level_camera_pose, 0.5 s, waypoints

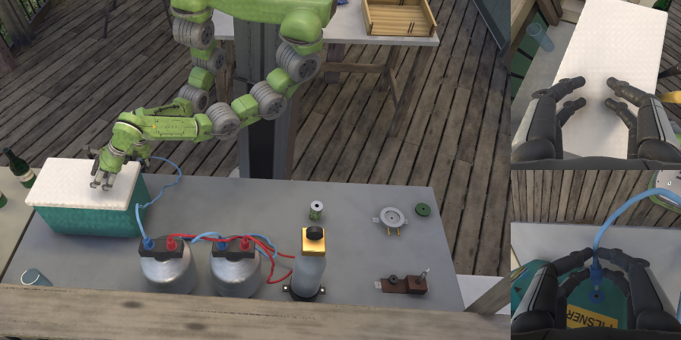R -465 1138 932, -29 96 1, 96 29 -4, 2, tips 19 -10 143, 18 8 143, -18 15 145, -18 -14 145. L -514 990 758, -58 80 -12, -20 0 98, 30, tips 18 23 147, 18 -23 146, -18 -23 146, -18 23 146. Base. Camera 2033, -1 78 62, 100 1 0
R384784483471596501596529496002t500500500i500500500m500500500r500500500 L372748439442580488480500598030t500500500i500500500m500500500r500500500 B500500500

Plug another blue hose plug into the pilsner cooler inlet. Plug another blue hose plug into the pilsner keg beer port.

R384784481471596502595529495000t500523486i500468478m500460475r500540475 L372752440443581488479500598030m500501502r500501502 B499500500
